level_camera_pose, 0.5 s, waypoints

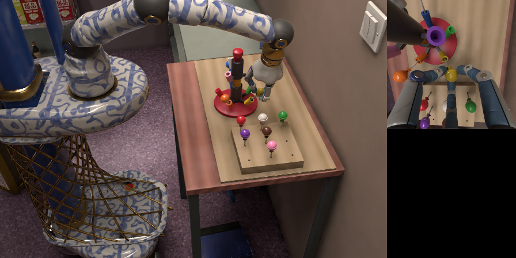R 178 800 1008, -8 96 27, 90 19 -39, 22, tips 0 -19 147, 17 10 147, -16 9 146. Base. Camera 916, -3 69 73, 100 4 0
R544700502492596527590519461022t500500500i500500500m500500500 B500500500

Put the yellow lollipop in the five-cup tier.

R544701503492596527590519461008t500502499i497498499m503499499
